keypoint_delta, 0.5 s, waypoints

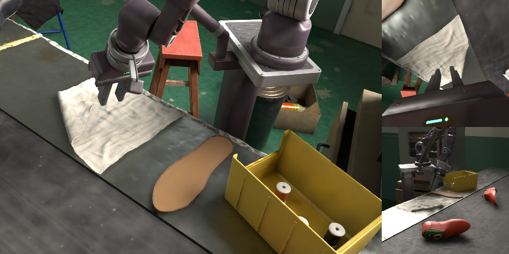R -116 489 665, -24 90 37, -85 -1 -53, 28. Camera 1380, 7 64 77, 99 -11 0

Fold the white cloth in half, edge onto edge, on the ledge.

R439562582487495505492496497
